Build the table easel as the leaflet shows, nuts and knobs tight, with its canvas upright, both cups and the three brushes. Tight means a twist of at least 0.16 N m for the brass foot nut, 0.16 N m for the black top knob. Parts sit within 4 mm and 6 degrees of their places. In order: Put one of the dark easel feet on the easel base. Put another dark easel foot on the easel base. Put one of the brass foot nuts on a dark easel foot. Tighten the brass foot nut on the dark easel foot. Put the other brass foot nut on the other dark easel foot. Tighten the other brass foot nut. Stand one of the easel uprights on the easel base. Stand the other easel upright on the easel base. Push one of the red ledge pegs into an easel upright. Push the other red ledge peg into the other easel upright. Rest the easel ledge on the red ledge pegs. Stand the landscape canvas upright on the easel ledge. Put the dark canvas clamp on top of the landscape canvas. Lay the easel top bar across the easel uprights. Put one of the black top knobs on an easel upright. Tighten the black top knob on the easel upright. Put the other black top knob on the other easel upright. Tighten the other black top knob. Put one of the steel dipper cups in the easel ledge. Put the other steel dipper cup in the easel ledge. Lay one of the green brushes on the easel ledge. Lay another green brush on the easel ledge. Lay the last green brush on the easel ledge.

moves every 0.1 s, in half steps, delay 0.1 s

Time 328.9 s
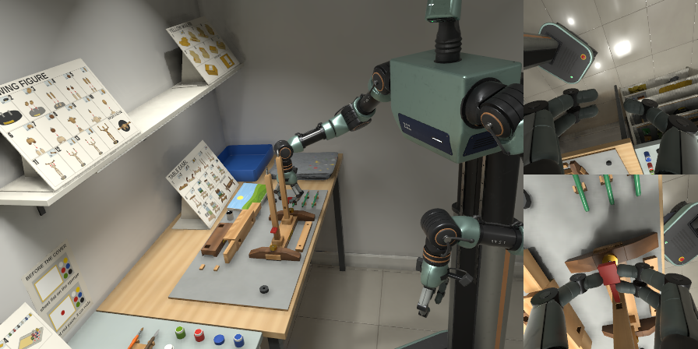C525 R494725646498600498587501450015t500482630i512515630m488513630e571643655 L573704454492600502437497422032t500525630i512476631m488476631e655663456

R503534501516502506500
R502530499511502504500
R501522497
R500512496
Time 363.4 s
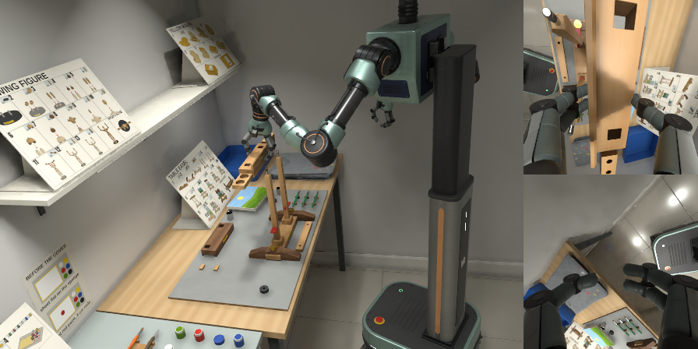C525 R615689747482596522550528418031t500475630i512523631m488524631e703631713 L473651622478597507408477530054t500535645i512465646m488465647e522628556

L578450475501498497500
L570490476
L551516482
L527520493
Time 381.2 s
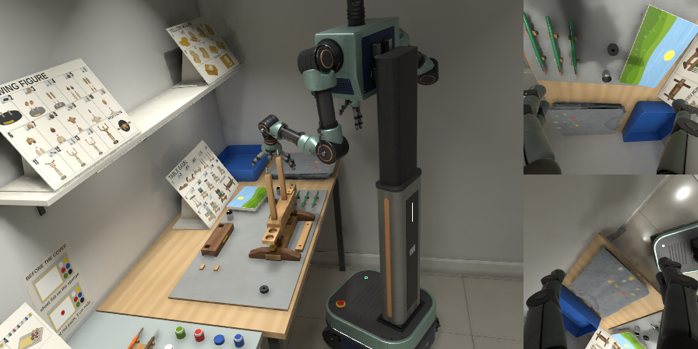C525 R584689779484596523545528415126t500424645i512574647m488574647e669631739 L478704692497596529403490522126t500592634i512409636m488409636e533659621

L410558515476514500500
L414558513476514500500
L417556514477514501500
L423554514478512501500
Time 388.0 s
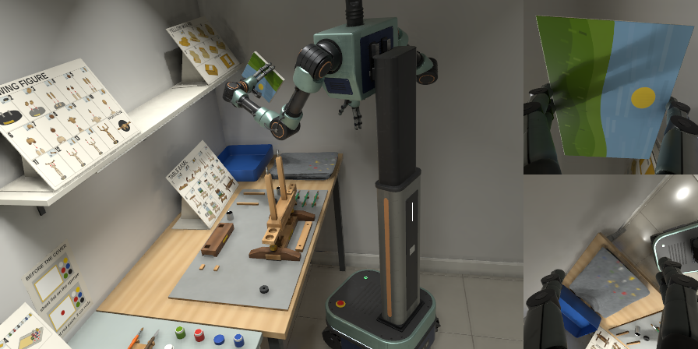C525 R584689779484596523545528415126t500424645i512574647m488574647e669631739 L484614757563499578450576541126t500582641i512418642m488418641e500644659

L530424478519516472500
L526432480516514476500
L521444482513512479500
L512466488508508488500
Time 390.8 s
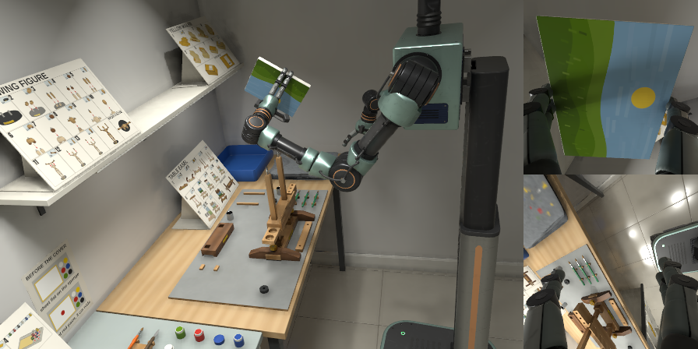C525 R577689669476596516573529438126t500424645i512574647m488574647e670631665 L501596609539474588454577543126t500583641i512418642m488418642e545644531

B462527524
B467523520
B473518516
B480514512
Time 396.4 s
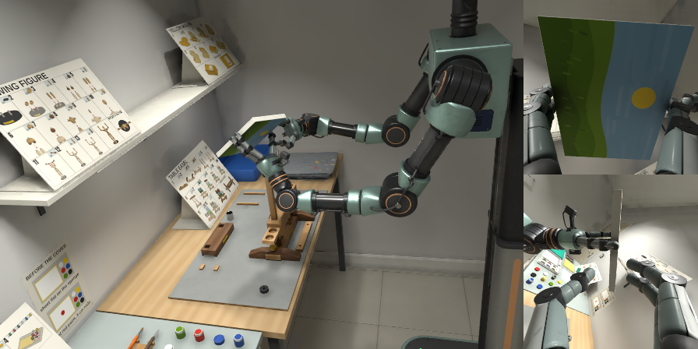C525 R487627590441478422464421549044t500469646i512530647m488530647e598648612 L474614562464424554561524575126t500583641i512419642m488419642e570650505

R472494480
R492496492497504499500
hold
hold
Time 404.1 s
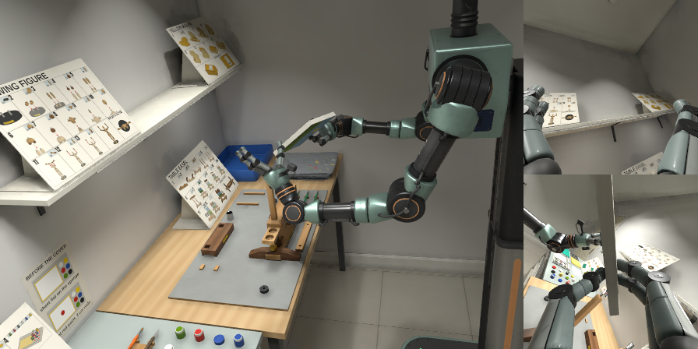C525 R523639613436480425460426554010t500486645i512513647m488514646e634654630 L478621557464424554561524575126t500593633i512408635m488408635e574653500

R570506577508502488500
R543498564512504482500
R508498534516504478500
R480502504519506474500
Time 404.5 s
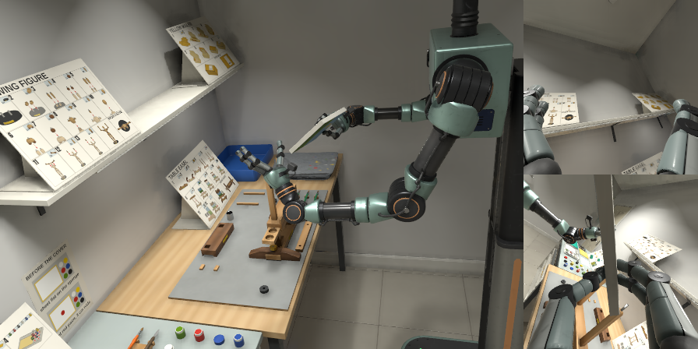C525 R534641627434493426453427549010t500486645i512513647m488514646e649643648 L478621557464424554561524575126t500593634i512408635m488408635e574653500

R465510485522508471500
R465514478522508471500
R469514483522506471500
R472516486522506471500
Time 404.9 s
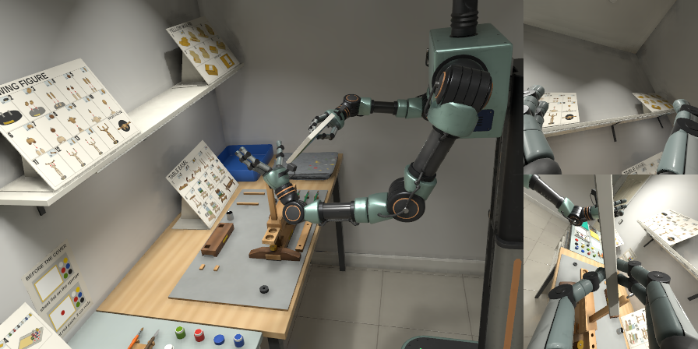C525 R527645625431519430440431540010t500486645i512513647m488514646e646642650 L478622557464424554561524575126t500593634i512408635m488408635e574653500

R474516490522508471500
R474516490522508471500
R472516490522508471500
R471516489521508469500
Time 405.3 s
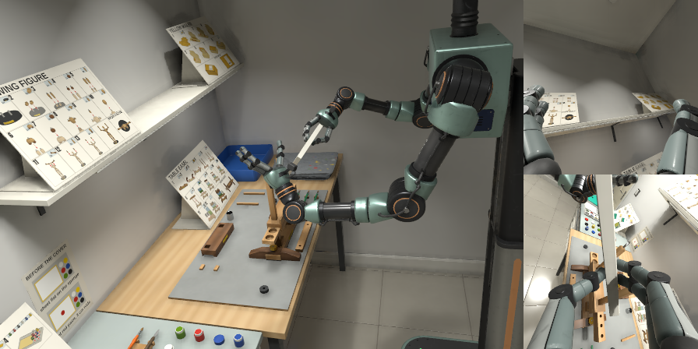C525 R521649624435544438428439533010t500486645i512513647m488514646e636646645 L478621557464424554561524575126t500593634i512408635m488408635e574653500

R472516490521508469500
R472516490522506471500
R472516490522506471500
R473516492522508471500
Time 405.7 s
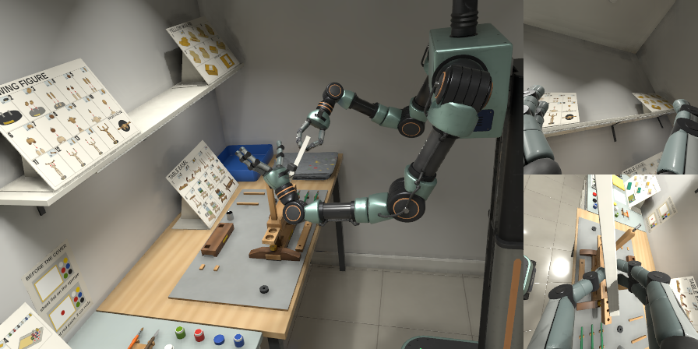C525 R515654622444566450417451528010t500486645i512513647m488514646e620649635 L478621557464424554561524575126t500593634i512408635m488408635e574653500

R473516492522508471500
R475516491522506471500
R474516490522506471500
R472518490523508468500
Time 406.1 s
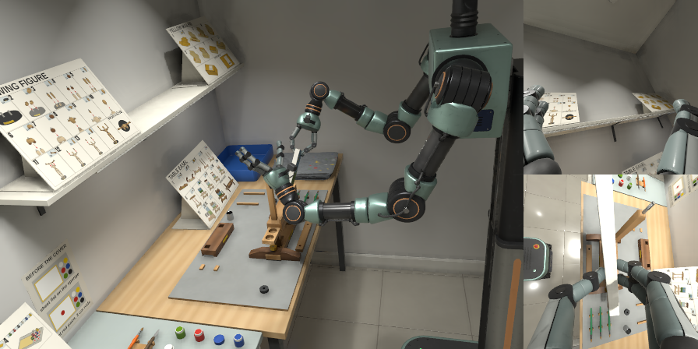C525 R508659621460585466409468526010t500486645i512513647m488514646e599647620 L478621557464424554561524575126t500593634i512408635m488408635e574653500

R473518492524508470500
R473516492522506471500
R473518492522508471500
R473518492522508471500
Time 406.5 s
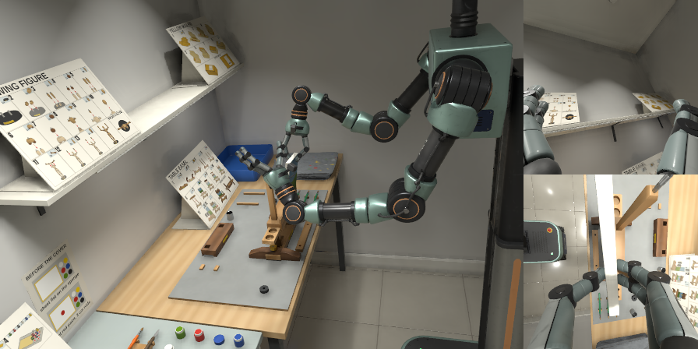C525 R502664620480596483405485527010t500486645i512513647m488514646e585639609 L478622557464424554561524575126t500593634i512408635m488408635e574653500

R471518493522506471500
R478512494519504479500
R490504498
R502498499504502498500t500521490m500483492
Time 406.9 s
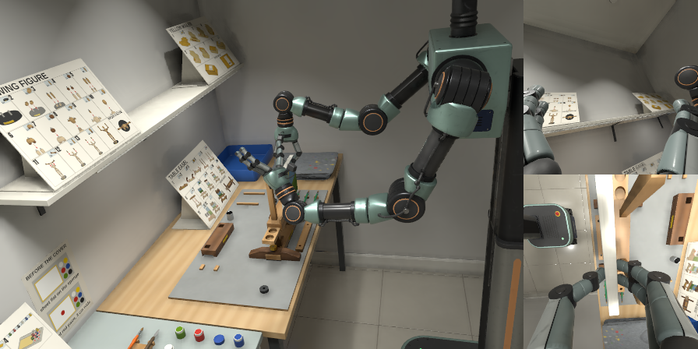C525 R498667619495600495404496528010t500486645i512513647m488514646e577631605 L477622557464424554561524575126t500593634i512408635m488408635e574653500

hold
hold
R502498499498500501500
hold
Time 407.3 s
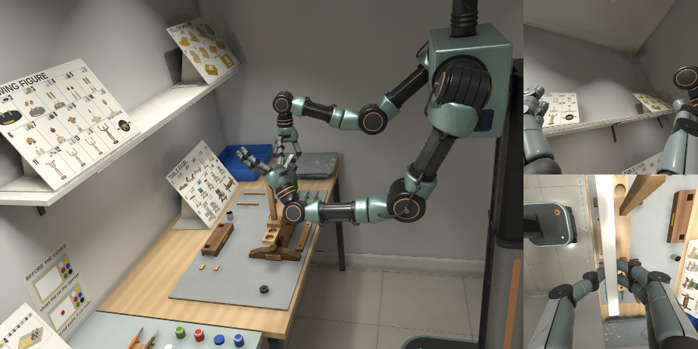C525 R498667619495600496404496529010t500486645i512513647m488514646e576630605 L478621557464424554561524575126t500593634i512408635m488408635e574653500

L500498500
hold
hold
hold
R486504502504502494500 L504498498
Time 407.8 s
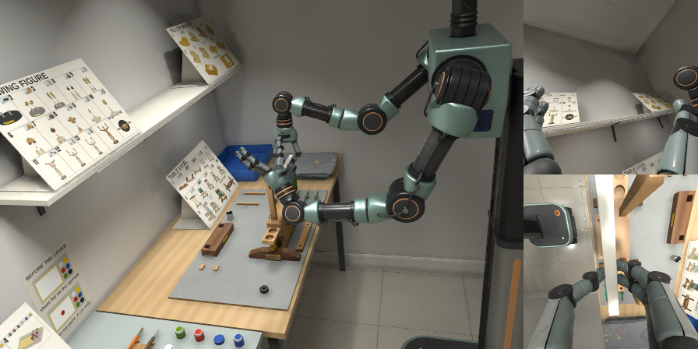C525 R498667619495600496404496529010t500486645i512513647m488514646e576630605 L478621557464424554561524575126t500593634i512408635m488408635e574653500

R469510505509502490500
R475506502
R494502501503500497500
R504496498500500500500
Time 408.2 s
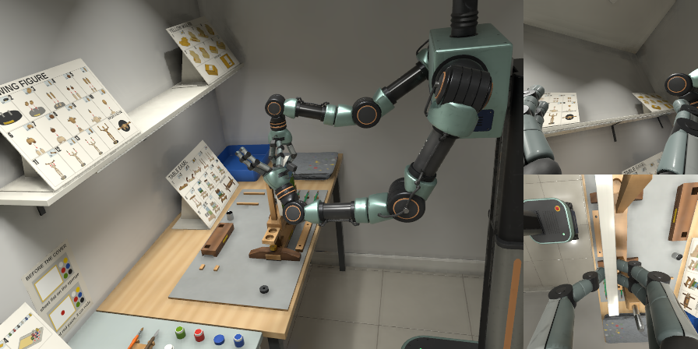C525 R493669620500600500405500530010t500486645i512513647m488513646e571623606 L477622557464424554561524575126t500593634i512408635m488408635e574653500

hold
R506496499
hold
hold
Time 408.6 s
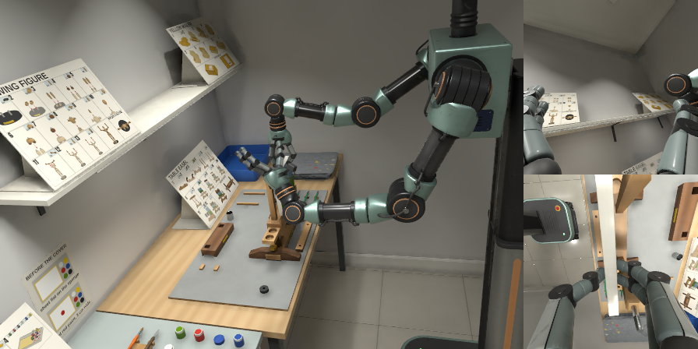C525 R493669619500600500405500530010t500486645i512513647m488513646e571623606 L478621557464424554561524575126t500593634i512408635m488408635e574653500

hold
hold
hold
hold
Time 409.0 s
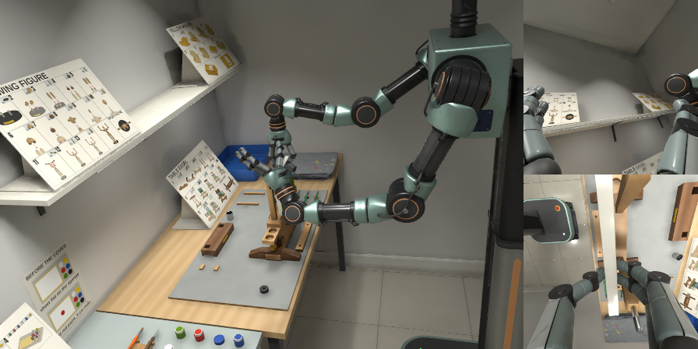C525 R493669619500600500405500530010t500486645i512513647m488513646e571623606 L477622557464424554561524575126t500593634i512408635m488408635e574653500

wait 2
L504498500
hold
L504496500
hold
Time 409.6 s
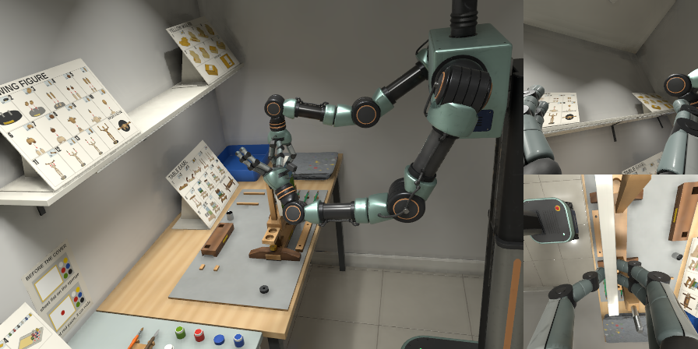C525 R493669619500600500405500530010t500486645i512513647m488513646e571623606 L478622557464424554561524575126t500593634i512408635m488408635e574653500

hold
R499502498502502499500
R496506495505502496500
R494506496
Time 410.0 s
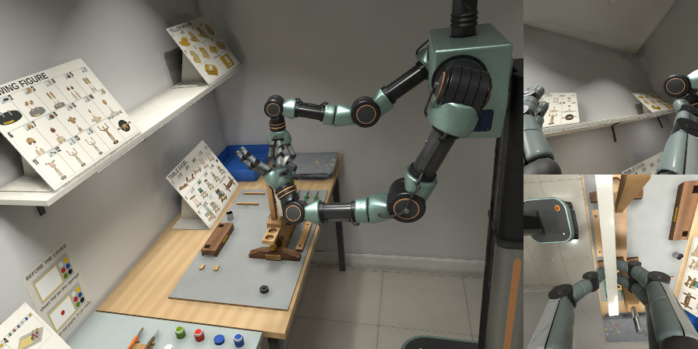C525 R492670619501600501405501531010t500486645i512513647m488513646e570622606 L478621557464424554561524575126t500593634i512408635m488408635e574653500

R496506500
R499502503
hold
hold
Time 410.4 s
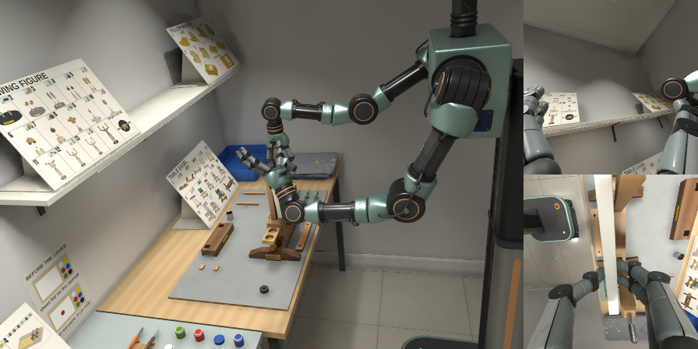C525 R491671619502600502405501531010t500486645i512513647m488514646e569620606 L478621557464424554561524575126t500593634i512408635m488408635e574653500

hold
hold
R502502499
R502508499
R504510500
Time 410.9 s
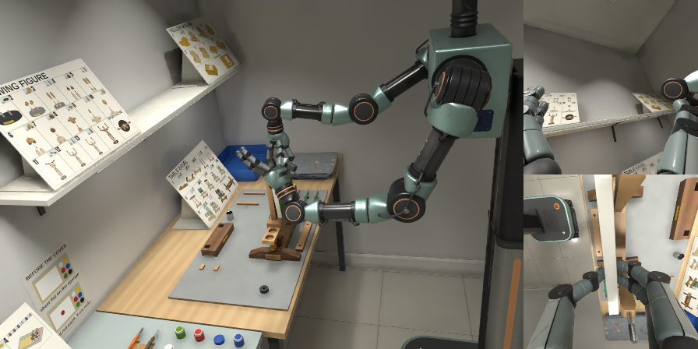C525 R491671619502600502405501531010t500486645i512513647m488514646e569620606 L478621557464424554561524575126t500593634i512408635m488408635e574653500

R504510500501502502500
R504498500500500500500
hold
hold
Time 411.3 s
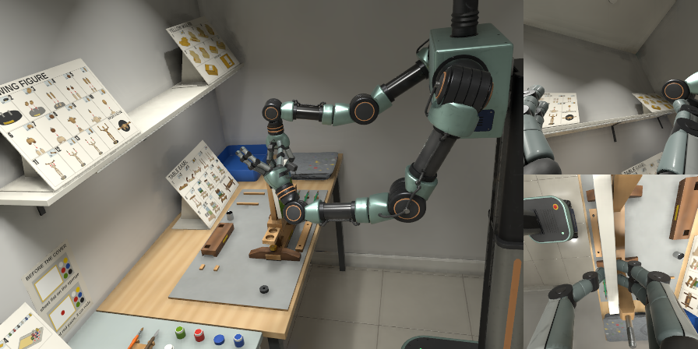C525 R491672619502600502405501531010t500486645i512513647m488513646e569620606 L478621557464424554561524575126t500593634i512408635m488408635e574653500

hold
R504498498
hold
R506496498
